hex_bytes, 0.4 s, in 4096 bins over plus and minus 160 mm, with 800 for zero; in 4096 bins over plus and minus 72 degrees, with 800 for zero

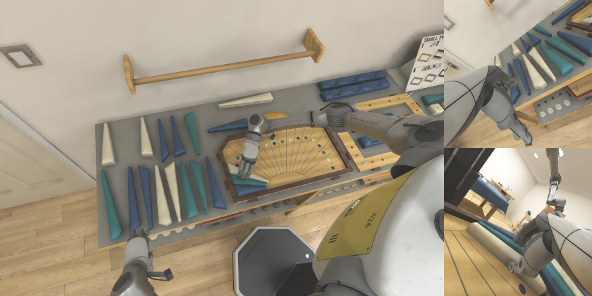R 149 971 409, -21 87 -45, -20 -49 -85, 43, tips 14 21 134, 25 80 135, 7 80 135, -11 80 131. L -211 865 73, 0 100 0, 35 0 -94, 104, tips 9 10 133, 25 -112 135, 6 -113 135, -11 -113 131. Base. Camera 1839, 4 88 48, 100 -4 0

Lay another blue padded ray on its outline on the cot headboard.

7F680C802800800800965800800800800800800800800800800800800800800800800800800000800800800800800800800800800800800800800800800
